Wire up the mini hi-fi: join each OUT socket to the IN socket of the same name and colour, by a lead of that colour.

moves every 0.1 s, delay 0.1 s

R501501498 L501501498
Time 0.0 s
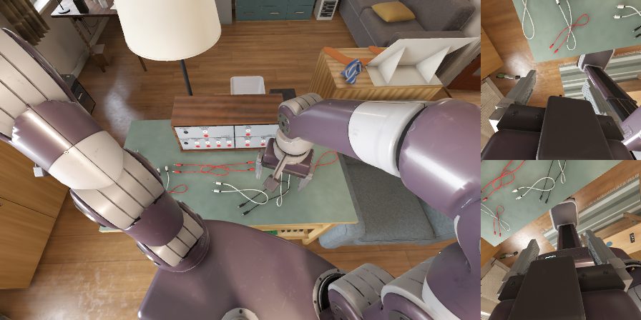C559 R521623310499600501595501468094e545530250 L392639327500600500595500468094e435536290 E519558

B499501506
B499505519
B500510535
L497501497 B500515550
B500519561
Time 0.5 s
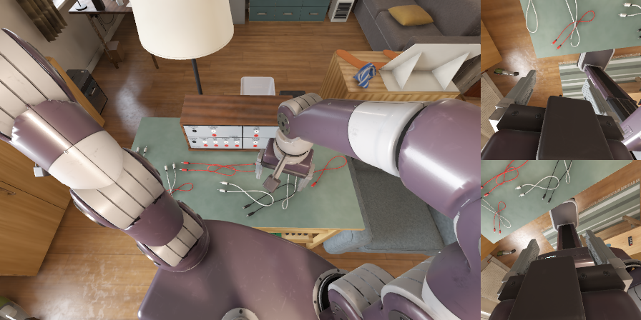C559 R520623310499600500595501468094e542530250 L390639327499600500595501468094e431537289 E519558

B500521565
B501521565
B501519560
B501515551
B501511537
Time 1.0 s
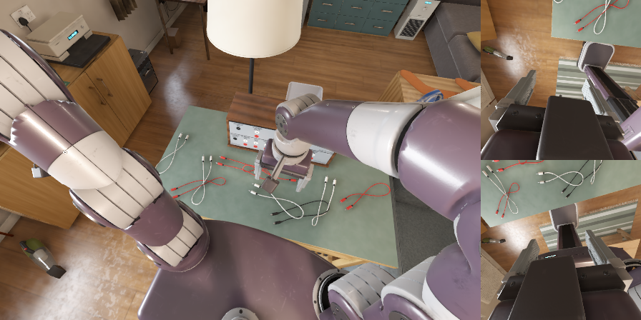C559 R521623309500600500595500468094e545530249 L391639326500600500595500468094e434537288 E519558

B500506520
hold
hold
hold
hold
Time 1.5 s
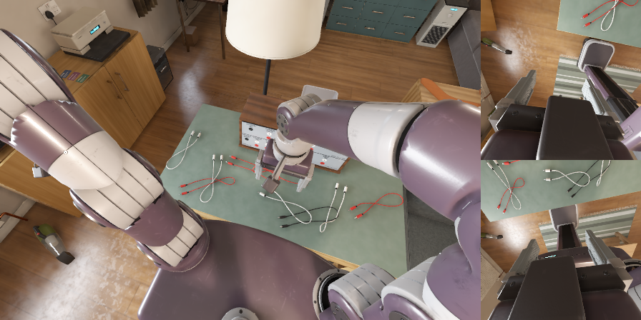C559 R520623309499600500595501468094e544530250 L391639327500600500595500468094e433537289 E519558

hold
hold
hold
hold
R502502497 L502500497
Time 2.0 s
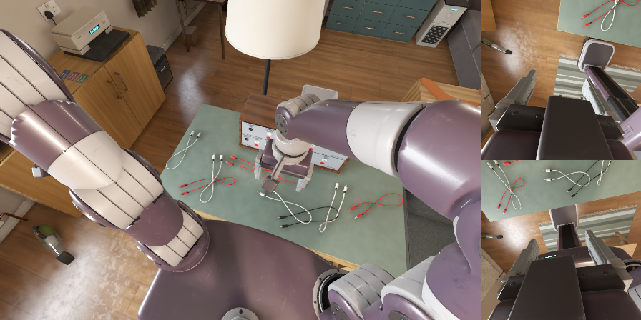C559 R520623309499600500595501468094e544530249 L391639327500600500595500468094e433537289 E519558

R501505498e496507517 L501504498e500506510
R500509498e496512517 L500509498e499512511
R499514497e496518516 L500515498e500518510
R499520497e496522517 L500520498e500523510
R500525497e495525518 L500525498e499526511
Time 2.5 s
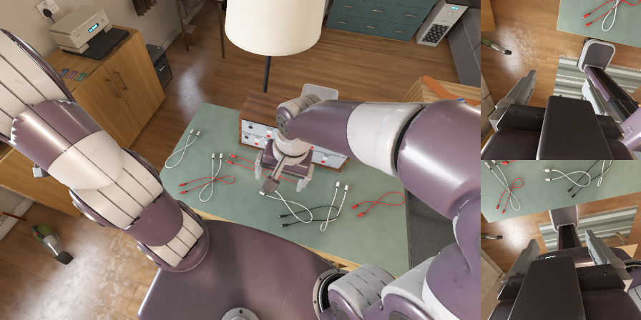C559 R520623309499600500595501468094e544530250 L391640327500600500595500468094e433537289 E519558

R500527498e495526519 L500527498e497526512
R500526498e495525518 L500526498e498525512
R500523498e496524517 L500523498e499524510
R500521498e496524516 L500521497e500524510
R500520497e496524515 L501519497e501523509
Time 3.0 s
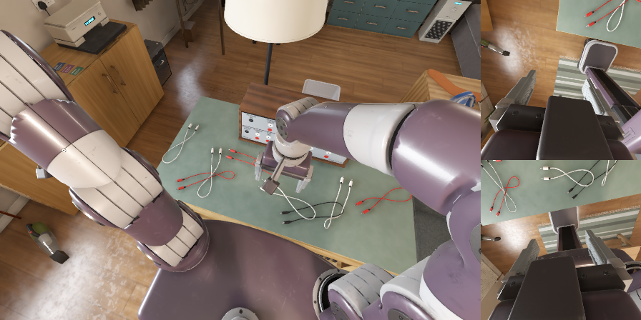C559 R520625310499600500595501468094e544531251 L391641327500600500595500468094e432537290 E519558

R500520497e496524515 L500520498e501523509
R500521498e496524516 L500521498e500524510
R499522498e496524516 L500522498e500524510
R499522498e496524516 L500521498e500524510
R500521498e496524515 L500520498e500523509
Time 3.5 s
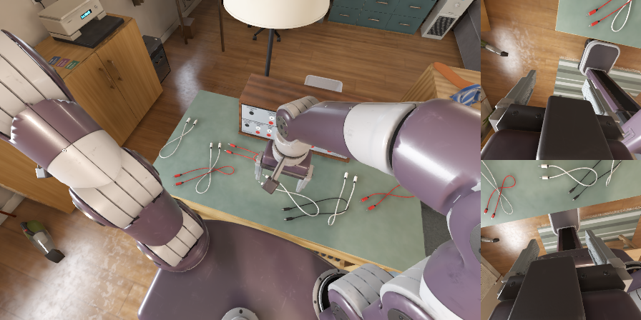C559 R520625310499600500595501468094e544530251 L391641327500600500595500468094e432536290 E519558

R500521498e496524515 L500521498e500524509
R500521497e496524515 L501521498e500524509
R500521497e496524515 L500521498e500524509
R500521498e496524515 L500522498e499524509
R500520498e497524515 L500520497e500523509
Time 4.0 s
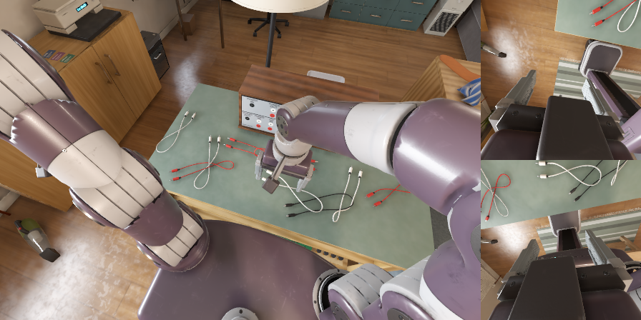C559 R521625310500600500595501468094e544531251 L391641327500600500595500468094e432537291 E519558

R499515498e497523512 L500515498e502522507
R500509498e497516513 L500509498e502515507
R500504497
hold
hold
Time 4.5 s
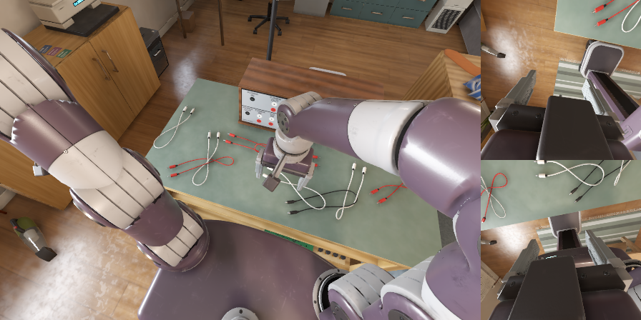C559 R520623310499600500595501468094e544530251 L391639327500600500595500468094e433537290 E519558

hold
hold
E496499
R500501498 E477496
E451492
E430489
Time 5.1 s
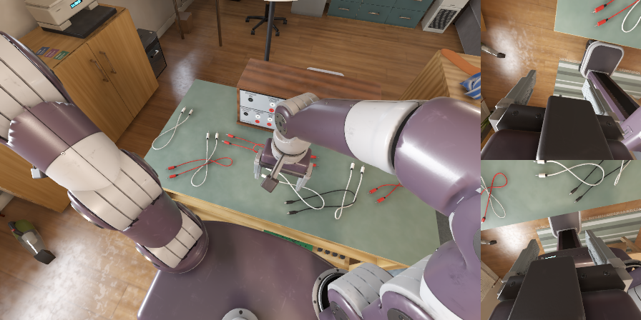C559 R517623311499600500596501473094e543531253 L386639322500600500596500473094e430537287 E516558

E431489
E451492
hold
hold
hold
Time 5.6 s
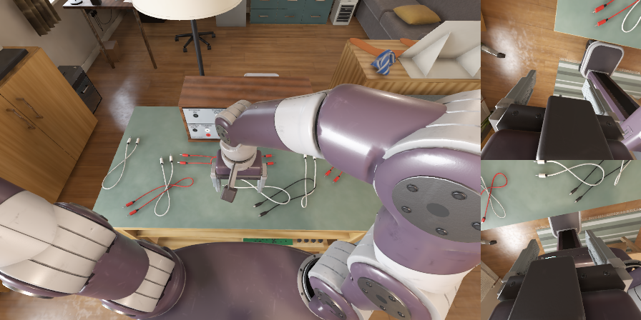C556 R494624313499600500600501500094e536531264 L366640288500600500600500500094e418538266 E500555

hold
hold
hold
R503504503501503500460 L506500504501502500460
R506508508501506500460 L511500511503504500460
R510513515501511500460 L518500519504507500460
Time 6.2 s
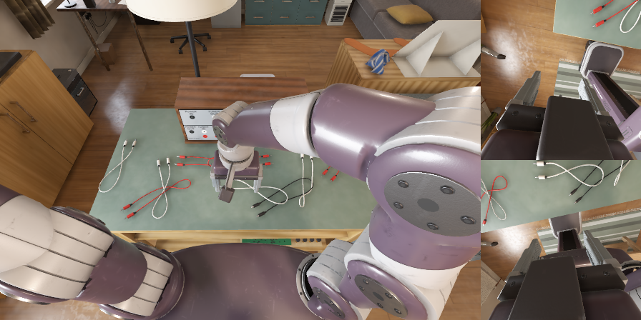C556 R495626315499600501600501496055e535532266 L368640290500600502600500498054e419537266 E500555

R512517521502515500468 L525499528506510499470
R515521527503519499500 L531499536508514499500
R518524531504522499500 L535498541509516498500
R519526532504523499500 L538498543509516497500
R519526532504523498500 L538498543509516497500
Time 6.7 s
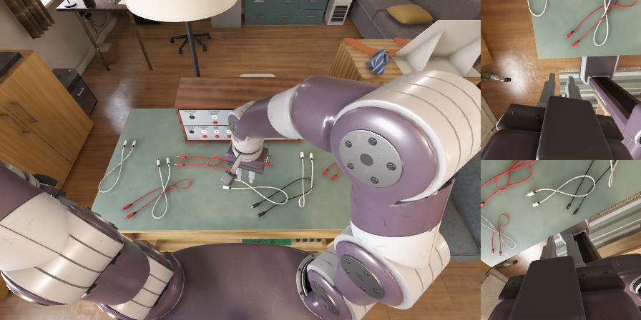C556 R503637330501600504592500461023e530535277 L384639310503599514596500473024e427535269 E500555

R519526531504523498500 L538498543509516496500
R518526532504523498500 L538497543510516495500
R518527532504523498500 L537497543510516495500
R518528531504523497500 L536498541509516495500
R518528531504523496500 L532498535507513495500
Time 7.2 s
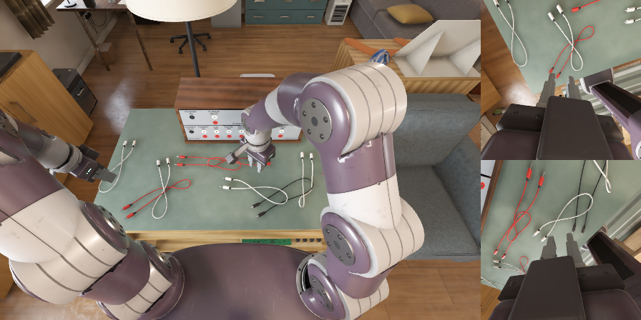C556 R512651348508599507568500426023e527544294 L404638333516596525584500446024e430536275 E500555

R517528531504522496500 L525498528506510496500
R517529530504522496500 L518499519505508497500
R517530529503522496500 L512499511503505497500
R516531529503522495500 L507499505502503498500
R515533527503521494500 L503500502
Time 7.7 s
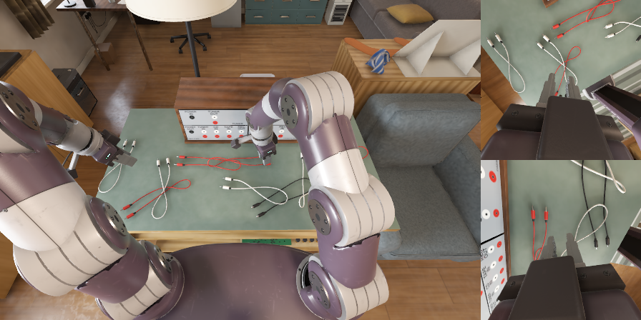C556 R521667365518598505532499405023e525560312 L412637344524593528577500436024e431537279 E500555

R513531522503517494500
R509527515503512495500
R506520508502507496500 L501500498
R503514503502504496500
R502509501
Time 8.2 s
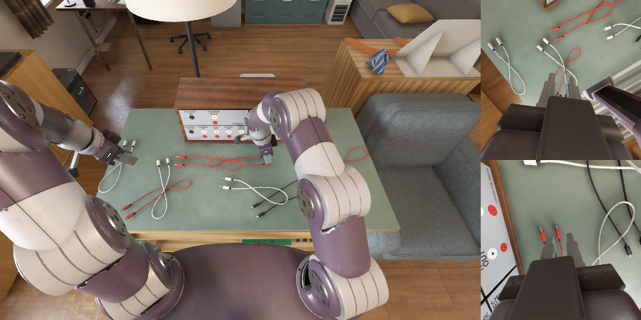C556 R525679373528596502511499401023e523574321 L412637344524593529577500436024e431537279 E500555

R501505499
hold
hold
hold
R501506499501499495500
R500513500501498490500
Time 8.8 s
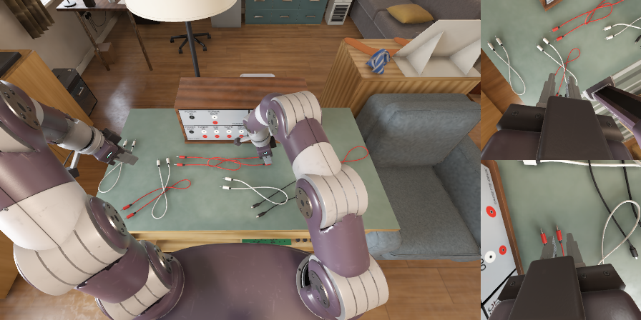C556 R525681374529596503511500401023e522576322 L412637344524593529577500436024e431537280 E500555

R499518501502497490500
R500520501502498492500
R501517500
R502512499
R502509498
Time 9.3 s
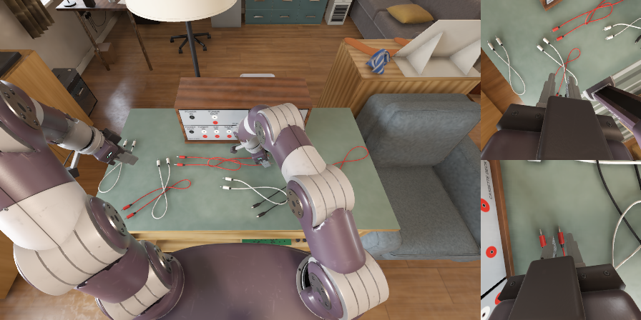C556 R525690375542591506514500401023e518586324 L412637344524593529577500436024e431537279 E500555

R501507497
R501504498
hold
hold
R501503498500499500477
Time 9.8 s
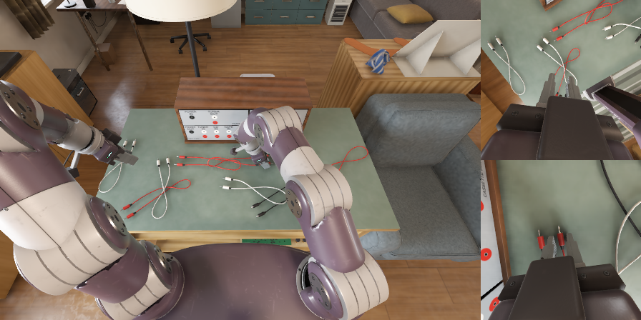C556 R525692376542591506514500401023e517587325 L412637344524593529577500436024e431537280 E500555

hold
hold
hold
hold
hold
R501495497499500502500
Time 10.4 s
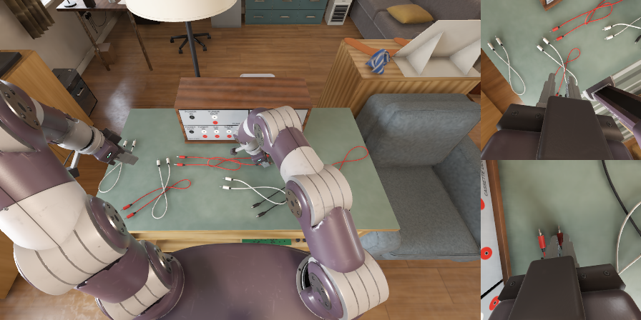C556 R525691376542591507515501401011e517587324 L412637344524593529577500436024e431537280 E500555

R500486497499499506500
R497476499499495509500
R492471499498490509500
R484472501498482507500
R477478503499475504500
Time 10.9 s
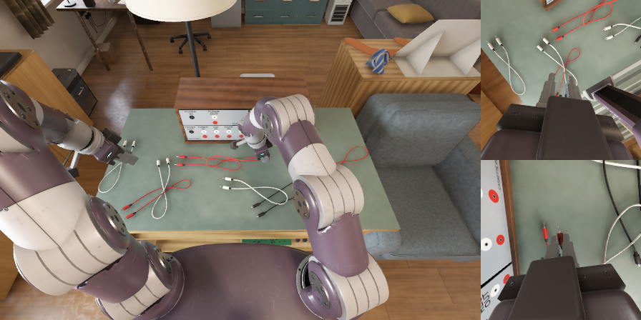C556 R520680376528596510531501405011e520574320 L412637344524593529577500436024e431537280 E500555

R474485503499472501500
R473490503501471499500
R473494502502471498500
R472495501503471497500
R472496501503471497500
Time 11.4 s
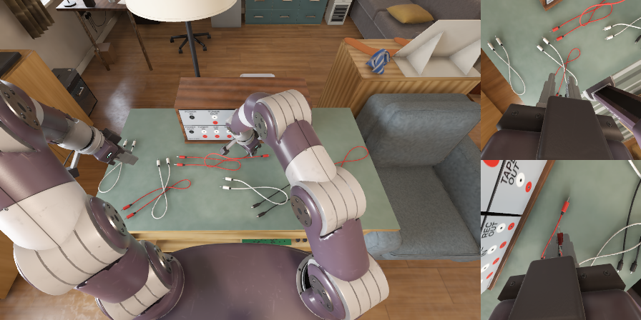C556 R505674378521595524575500434011e515570315 L412637344524593529577500436024e431537280 E500555

R472497502504471498500
R473499503504471499500
R473501504504471499500
R473507509504472499500
R475514516504475500500
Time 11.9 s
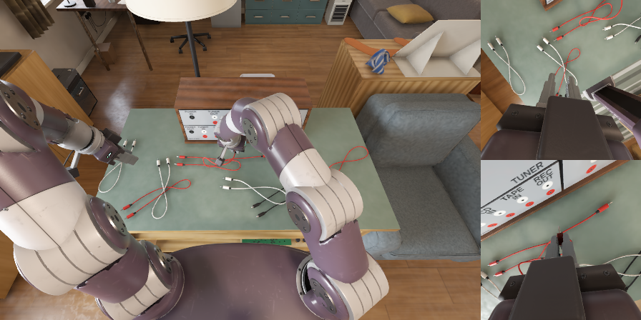C556 R489674382507592539599499484011e510571313 L413637344524593529577500436024e431537280 E500555

R483519522503483501500
R492519525502491501500
R498514522501496501500
R501508515
R502504507
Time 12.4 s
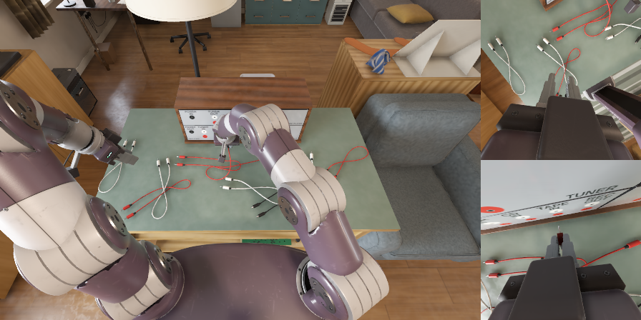C556 R483682395499591541600500502011e509583320 L413637344524593529577500436024e431537279 E500555

R503502501
R503500499501500500500
R502500498
hold
hold
hold
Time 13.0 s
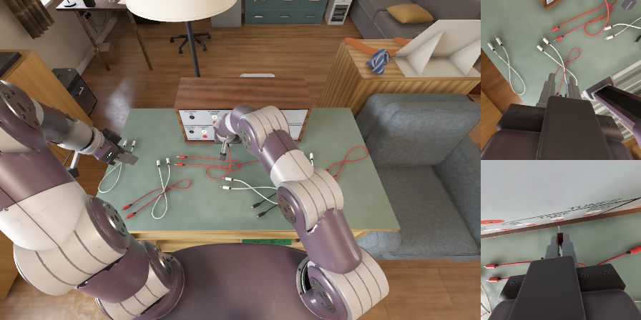C556 R484682396499591542600500502011e509584321 L413637344524593529577500436024e431537279 E500555

hold
R503500496
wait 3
R503500500
R504500503
R504500503501501500500
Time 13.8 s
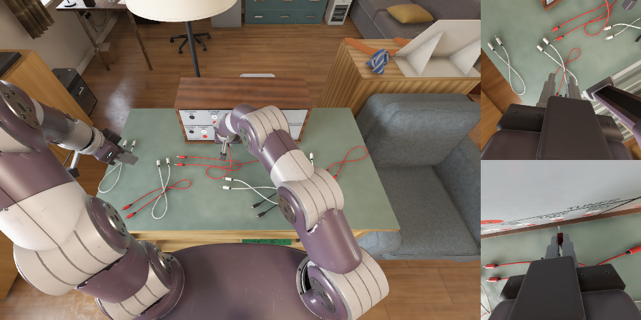C556 R484682397499591541600500502011e510585321 L413637344524593529577500436024e431537280 E500555

R503500502
R502500501
R502500500
R502500500
R502500501
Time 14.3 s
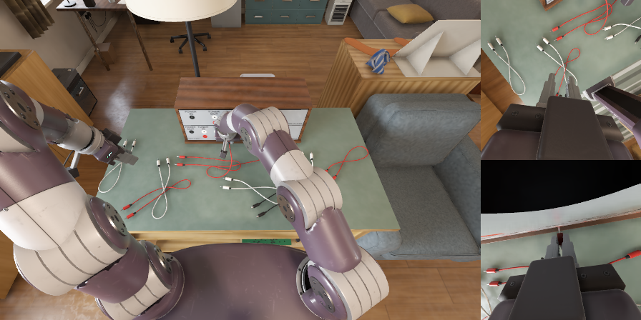C556 R484682399499591542600500502011e510586322 L413637344524593529577500436024e431537280 E500555

hold
hold
hold
R502500501
R502500505
R502500507
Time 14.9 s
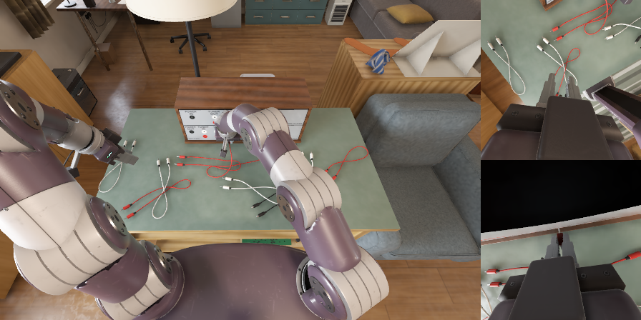C556 R484682401499591542600500501011e510587323 L413637344524593529577500436024e431537280 E500555

R502499507
R502499508
R502499508
hold
hold
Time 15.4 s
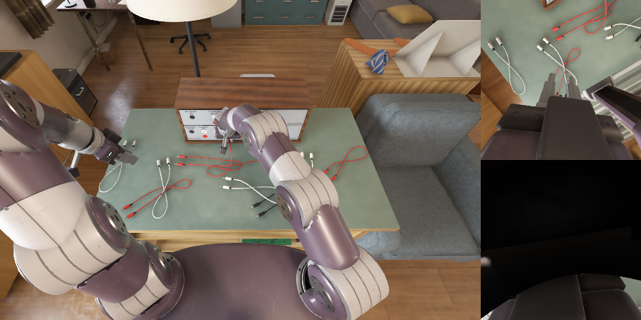C556 R484682403499592540600500501011e510590325 L413637345524593529577500436024e431537281 E500555

R502499501
R502499498
R502499497
R502499496
hold
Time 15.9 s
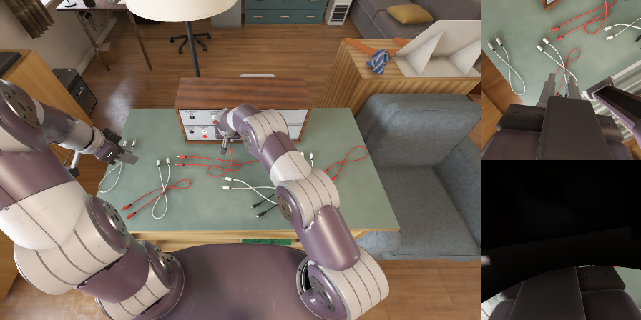C556 R484682402499591541600500501011e510588323 L413637344524593529577500436024e431537280 E500555

hold
R503499496501500499513
R503498495 L502500497
R502493492500500500500 L507502499500501500500
R503486489 L515505503500503500500
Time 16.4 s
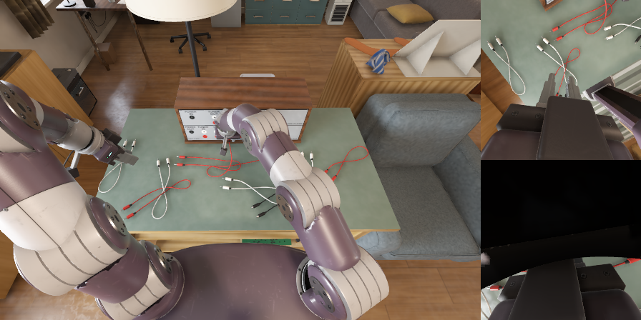C556 R485682402500591542600500502024e510586322 L413637344524593529577500436024e431537279 E500555

R508477482 L526508507501505500500
R514469477500498500500 L536510509501507499500
R523461473499496500500 L545512511501509499500
R531457471499494500500 L552515514501510499500
R537456472499493500500 L556516515501510499500
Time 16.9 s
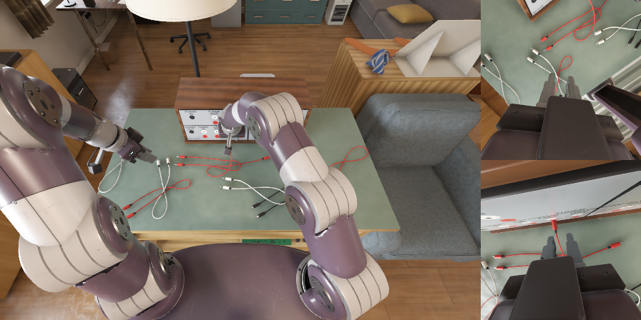C556 R490668393497591542600501505024e515570316 L428642349527593526570500428024e435538284 E500555

R539457474499493499500 L556516515501510499500
R542459474499492499500 L555516516501510499500
R544463474499492499500 L555517515502510499500
R547466474499491499500 L556517515502510498500
R549470473498490499500 L555516515501510498500
